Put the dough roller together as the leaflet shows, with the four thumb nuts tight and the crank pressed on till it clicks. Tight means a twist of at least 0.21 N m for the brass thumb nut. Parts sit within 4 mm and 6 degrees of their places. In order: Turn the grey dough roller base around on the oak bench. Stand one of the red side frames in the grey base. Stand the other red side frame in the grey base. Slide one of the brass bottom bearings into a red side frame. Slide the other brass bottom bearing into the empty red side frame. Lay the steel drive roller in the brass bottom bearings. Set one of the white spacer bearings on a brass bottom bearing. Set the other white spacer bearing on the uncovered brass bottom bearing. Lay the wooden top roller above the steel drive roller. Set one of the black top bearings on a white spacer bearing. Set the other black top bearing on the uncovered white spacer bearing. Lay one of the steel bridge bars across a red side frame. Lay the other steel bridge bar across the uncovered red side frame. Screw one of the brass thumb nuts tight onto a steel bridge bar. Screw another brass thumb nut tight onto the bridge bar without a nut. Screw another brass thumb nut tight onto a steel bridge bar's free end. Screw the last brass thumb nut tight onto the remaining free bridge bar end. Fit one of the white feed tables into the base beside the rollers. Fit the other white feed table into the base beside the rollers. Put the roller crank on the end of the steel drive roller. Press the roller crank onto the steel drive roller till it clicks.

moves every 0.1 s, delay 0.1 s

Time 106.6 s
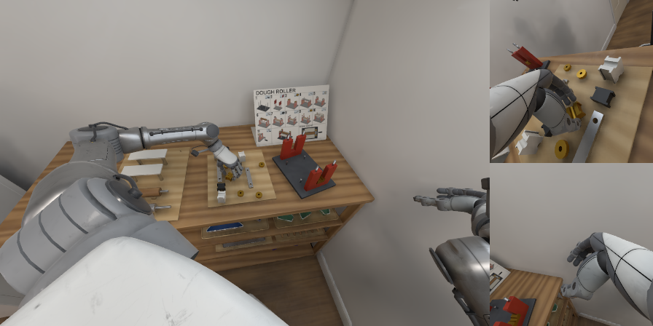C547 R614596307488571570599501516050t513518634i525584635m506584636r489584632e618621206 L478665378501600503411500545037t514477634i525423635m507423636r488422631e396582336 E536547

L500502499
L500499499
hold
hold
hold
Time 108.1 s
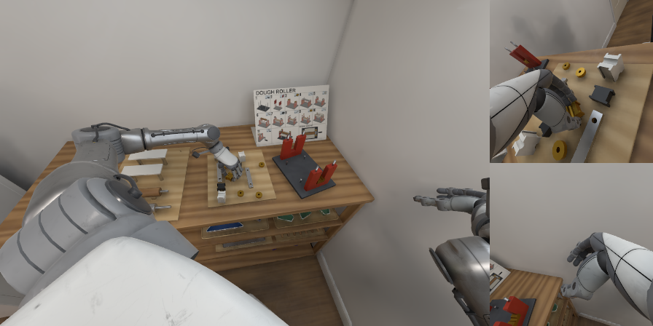C547 R614596307488571570599501516050t513518634i525584635m506584636r489584632e618621207 L479666378501600503411499545029t515473635i525428636m507427636r489427631e397583337 E536547

Lt500499500i500501500m500503500r500505500
Lt501492498i500506499m500502499r500506500
Lt502482495i499509497m500504498r500504500
Lt502475492i499512496m500506497r500504499
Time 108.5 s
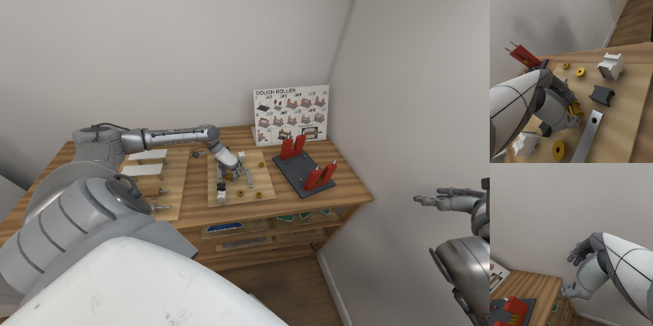C547 R614596307488571570599501516050t513518634i525584635m506584636r489584632e618621207 L479666378501600503411499545025t515470634i525430636m507429636r489431632e397583337 E536547

Lt502477492r500504498
Lt502476492i499514496m499507497
L500494498t502477493i498514496
L500487498t502477493r500502500
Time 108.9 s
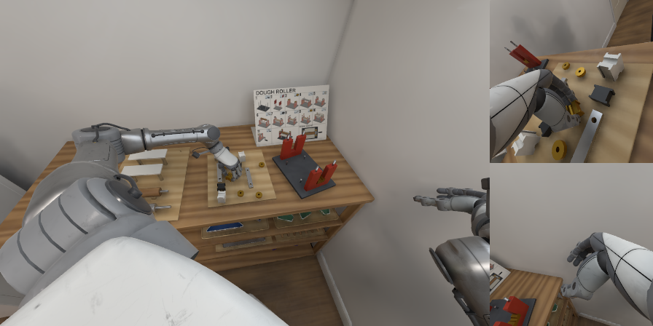C547 R614596307488571570599501516050t513518634i525584635m506584636r489584632e618621206 L479666378501600503411499545024t515469634i526430635m506429635r488433631e397583336 E536547

L503475500500498500500t502477493r500501500
L509463503500493500500t502477493
L518455507500487500500t502477493r501502499
L526452510500481499500t502477493
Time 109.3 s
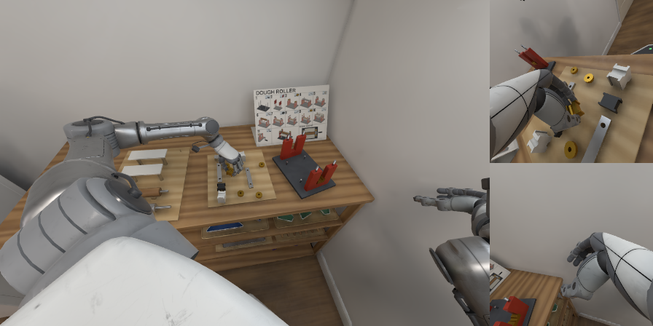C547 R614596307488571570599501516050t513518634i525584635m506584636r489584632e618621206 L482653380500600503407499536024t515469634i525430635m506429635r488433631e395576338 E536547

L531451513500476499500t502477493
L535452515500472500500t502477493
L537456515500470500500t502477493
L537462514501469499500t502477493
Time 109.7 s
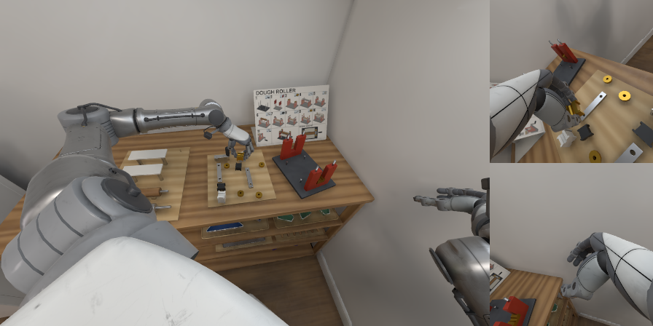C547 R614596307488571570599501516050t513518634i525584635m506584636r489584632e618621207 L496634386499600503400499499024t515469634i525430635m506429635r489433631e398570341 E536547

L534469513501469499500t501477493
L532477513501470499500t501477493
L531484513501470499500t501477493
L530488512501469500500t501477493
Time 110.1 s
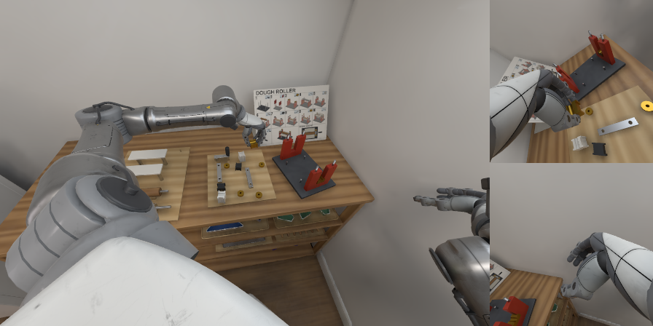C547 R614596307488571570599501516050t513518634i525584635m506584636r489584632e618621207 L507625392499600503407500463024t515469634i525430635m506429635r489433631e403572344 E536547

L529489511500469500500t501477493m500507498
L529489511500469500500t501477493
L529490512501469500500t501477493
L529490512501469501500t501477493
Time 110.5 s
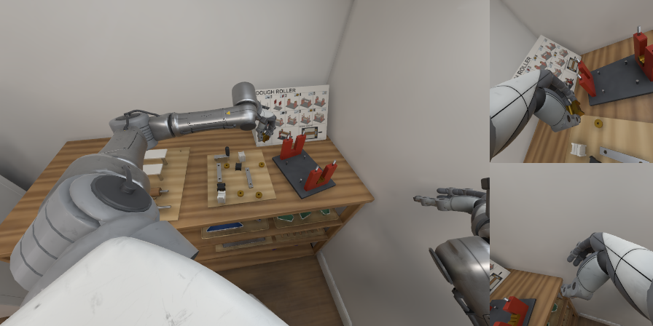C547 R614596307488571570599501516050t513518634i525584635m506584636r489584632e618621206 L519620397498600501432500427024t515469634i525430635m506429635r489433631e416581349 E536547

L529490511501470501500t501477493
L530490511501470501500t501477493
L531493512501470501500t501477493
L533497514500469501500t501477493e566501506
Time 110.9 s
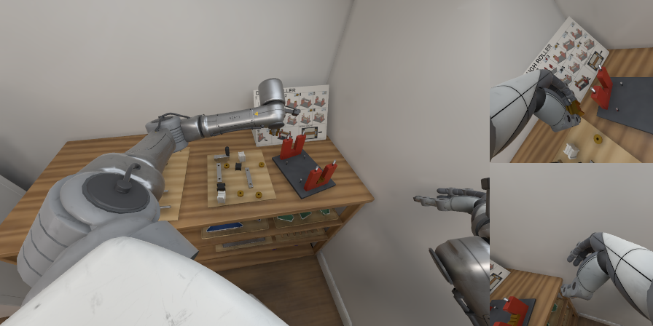C547 R614596307488571570599501516050t513518634i525584635m506584636r489584632e617621206 L531616403497600501469500405024t515469634i525430636m506429635r489433631e437587354 E536547

L536501515500469501500t501477493
L540506517501469501500t501477493
L540511516501471501500t501477493
L537515515501474501500t501477492
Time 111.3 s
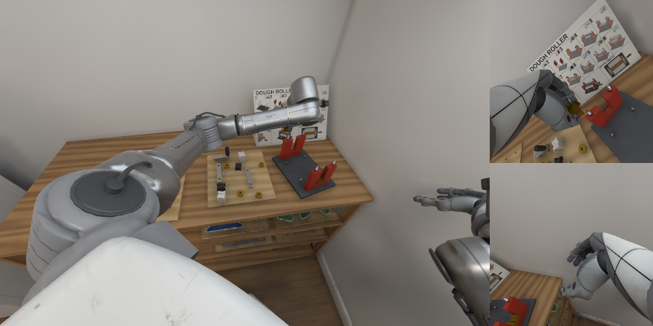C547 R614596306488571570599501516050t513518634i525584635m506584636r489584632e617621206 L546618410497600499512500401024t515469634i525430636m506429635r489433631e464587355 E536547

L529518511501479501500t501477492
L520522507501485501500t500477493
L510524504501491500500t500477493
L503523501t500477492m500508497
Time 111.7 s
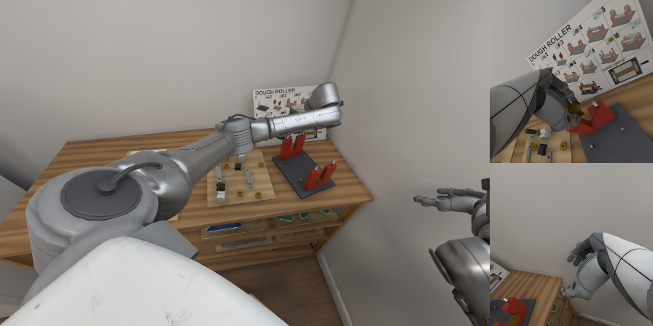C547 R613596306488570570599501516050t513518634i525584635m506584636r489584632e617621206 L557625415496600499538500408024t515469634i525430636m506429635r489433631e488585350 E536547

L499518499t500477492
L498509498t500477492
Lt500477493
Lt500477493
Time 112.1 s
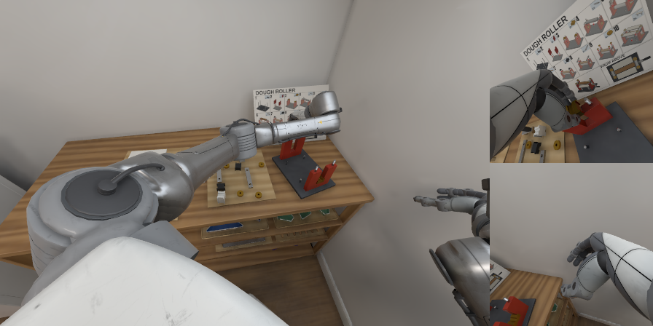C547 R613596306488570570599501516050t513518634i525584635m506584636r489584632e617621206 L558632415497600499540500408023t515469634i525430636m507429635r489433631e491587348 E536547

Lt500477493
Lt500477493
Lt500477493
L497499499t500477493
Lt500477493r500501500
Lt500477493
Lt500477493r500502500
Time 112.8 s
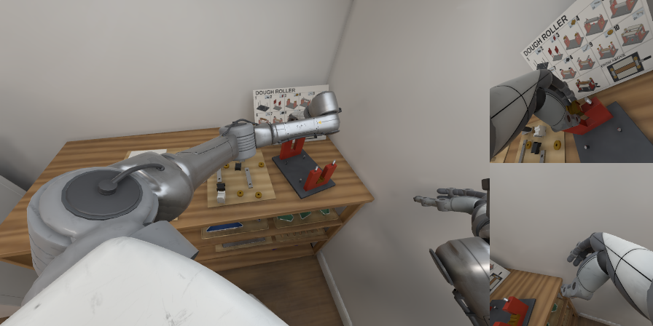C547 R613596306488570570599501516050t513518634i525584635m506584636r489584632e617621206 L557632416497600499540501408024t515469634i525430636m507429635r489433631e491587348 E536547

Lt500477493
Lt500477493
L498500498500499499500t500477492i498514495r501503499
L497501498500498498500t500477492
L496503498t500477493
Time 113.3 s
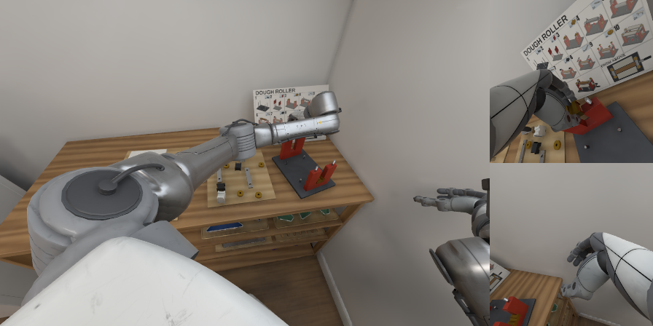C547 R613596306488570570599501516050t513518634i525584635m506584636r489584632e617621206 L557632415497600499540500408024t515469634i525430635m507429635r489433632e491588348 E536547

L497503499t500477493
L498503499t500477493
L499503499t500477493
L499504498t500477493m500507498
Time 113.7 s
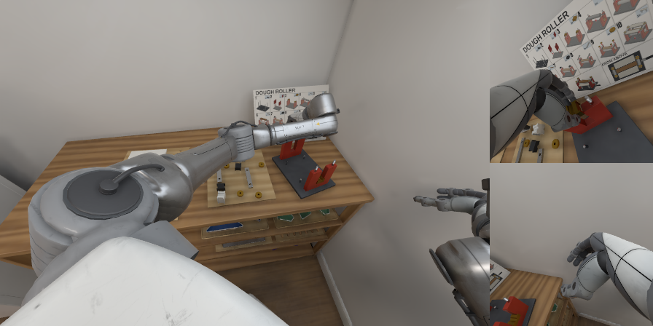C547 R613596306488570570599501516050t513518634i525584635m506584636r489584632e617621206 L557634415498600499541500409024t515470634i524430635m507429635r489433631e490589347 E536547

L499503499t500477493
L499501499t500477493
Lt500477493
Lt500477493
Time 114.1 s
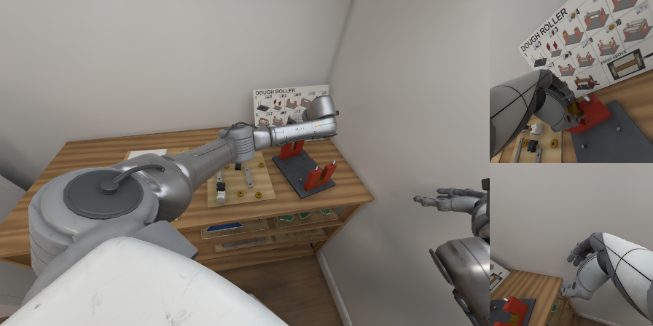C547 R613596306488570570599501516050t513518634i525584635m506584636r489584632e617621206 L557635415498600499541500409024t515470634i524430635m507429635r489433631e490589347 E536547

Lt500477492
L499500499t500477492
L499507499t500477492
L499516498t500477493e503503496
L498525498t500477493e504506495
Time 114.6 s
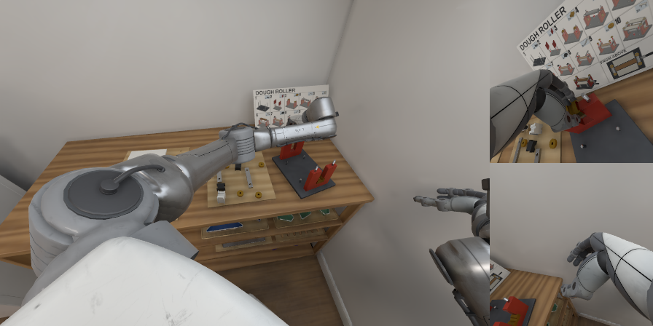C547 R613596306488570570599501516050t513518634i525584635m506584636r489584632e617621206 L557638415498600499541500409024t515470634i524430635m507429635r489433631e490590347 E536547

L498529499500500499500t500477493
L499529499t500477493i499513496
L499525498t500476492
L499516498t500476492
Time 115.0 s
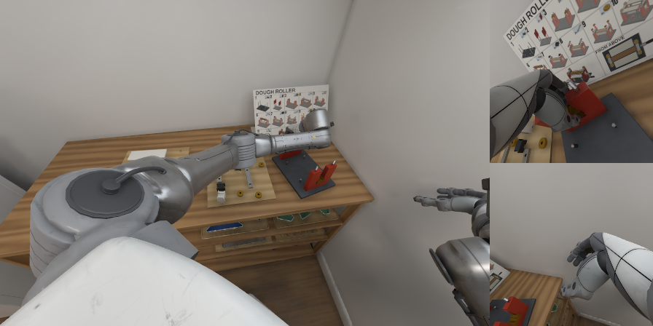C547 R613596306488570570599501516050t513518634i525584635m506584636r489584632e617621206 L557650415499600499541499409024t515470634i525430635m507429635r489433631e491593344 E536547

L499509498t500477492
L499503499t500477493
Lt500477493
Lt500477493m499507497
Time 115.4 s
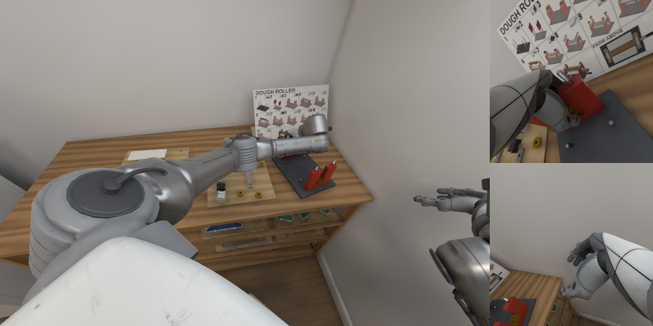C547 R613596306488570570599501516050t513518634i525584635m506584636r489584632e617621206 L557654415499600499541499409024t515470634i525430635m507429635r489433631e492595343 E536547

Lt500477493
Lt500482495i499510497m499505498r500502499
L498499499t500494499i499503500m500502500r500501500
L498500499t500501500i500499500m501500500r500499500
Lm501499500
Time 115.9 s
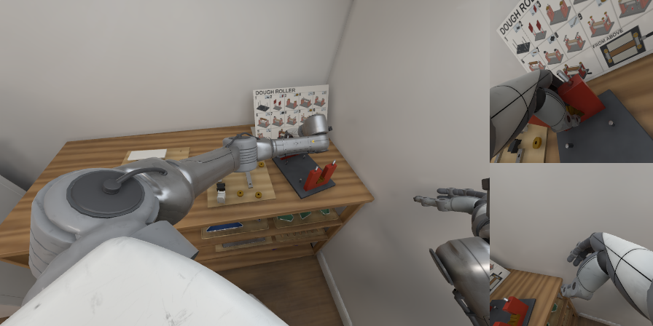C547 R613596306488570570599501516050t513518634i525584635m506584636r489584632e617621206 L557654415499600499541500409026t515472634i525430636m507429636r489433631e492595343 E536547

Li500499500m500499500r500499500
Lt500500499i500499500m500499500r500498500
L499498499t500502500i500497500m500497500r500496500
L499492499t499505500i500494500m500494500r500491500
L499484499m499495500r500491500
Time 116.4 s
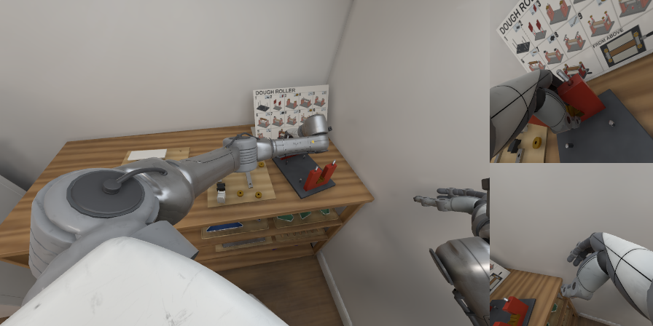C547 R613596306488570570599501516050t513518634i525584635m506584636r489584632e617621206 L557654415499600499541499409029t515473634i525428635m507427636r489430631e492595343 E536547

L499471499t500502500
L499458498r500498500
L499448499e497479512
L499446499e498476512
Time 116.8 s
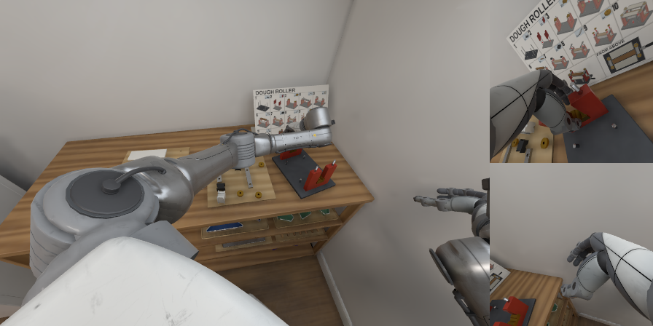C547 R613596306488570570599501516050t513518634i525584635m506584636r489584632e617621206 L557643415499600499541500409038t514477634i525423636m506422636r489422631e490593345 E536547

L499452499
L499462499
L498478499
L499490499
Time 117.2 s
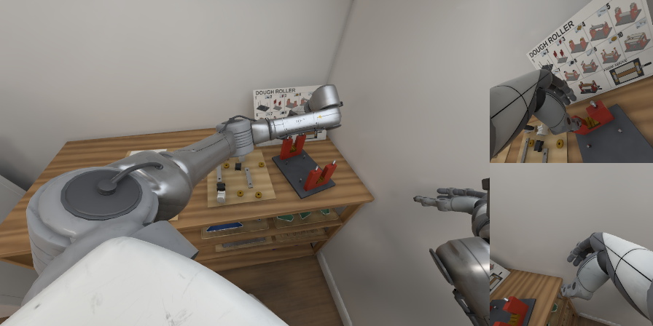C547 R613596306488570570599501516050t513518634i525584635m506584636r489584632e617621206 L557624415499600499541500409038t514476634i525423636m506422636r489422631e489585350 E536547

hold
hold
L483500492501501500500t500501500i500498500m500499500r500499500
L466501484501502500500t499505500i500495500m500495500r500495500
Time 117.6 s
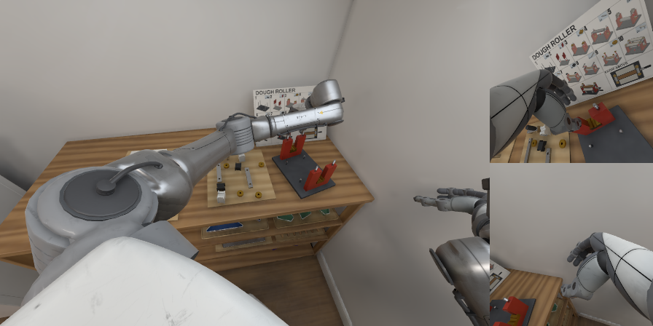C547 R613596306488570570599501516050t513518634i525584635m506584636r489584632e617621206 L557622415499600499541499409038t514476634i525423636m506422636r489422631e489584350 E536547

L449502477501502500500t499507500i500493500m500493500r500493500e445522507
L442501474501503500500e439521504
L438502471501503501500e436520500
L438502471500503501500e438518496
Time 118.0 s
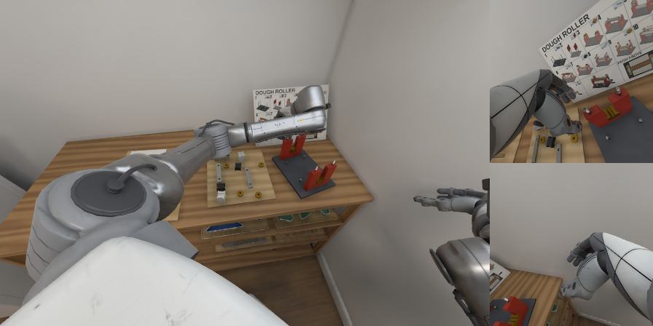C547 R613596306488570570599501516050t513518634i525584635m506584636r489584632e617621206 L540623407499600502538502408050t513482634i525416636m507415636r489415631e468592352 E536547

L438503472500503501500e438513493
L438503474501503501500e437509489
L436503477501503502500e436504487
L435504481501503502500e434500484
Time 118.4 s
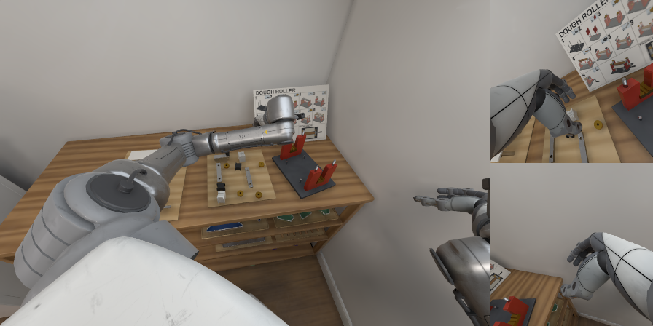C547 R614596307488570570599501516050t513518634i525584635m506584636r489584632e617621206 L515624396499600504534504406052t513483634i525415636m507415636r489415631e441599349 E536547

L434504486501504501500e432494480
L434505490502504501500e430487476
L433505493502504501500
L433504495502504501500
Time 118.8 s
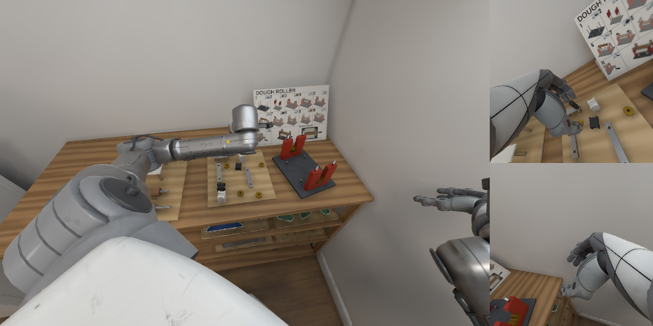C547 R614596307488570570599501516050t513518634i525584635m506584636r489584632e618621206 L489626390498600507529507404052t513483634i525415636m507415636r489415631e413596340 E536547

L434503497502504501500
L434503499502504501500
L434503501502503501500e446457462
L434503502502503501500
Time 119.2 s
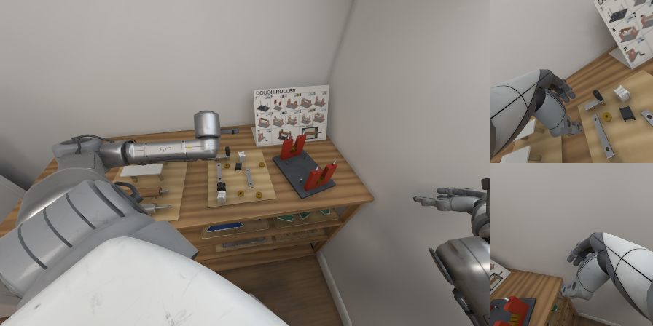C547 R614596307488570570599501516050t513518634i525584635m506584636r489584632e618621206 L462628389498600510523510403052t513483634i525415636m506415636r489415631e386584326 E536547

L435503501502503501500
L436504498502502500500
L441506491502502500500
L447509482502502501500
